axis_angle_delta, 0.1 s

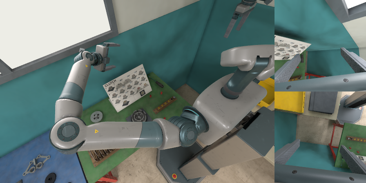R 332 -506 577, 0 0 -100, 0 100 0, 128. L 645 234 567, 41 -75 -52, 14 -51 85, 128. Base. Camera -1 473 1065, 53 -30 -80, -57 -82 -8

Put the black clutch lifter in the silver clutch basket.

right position: 0.0 0.0 0.0; rotation: -0.78 -0.63 -0.03 0.1
left position: -3.8 8.3 -7.9; rotation: 0.94 0.06 -0.33 17.4
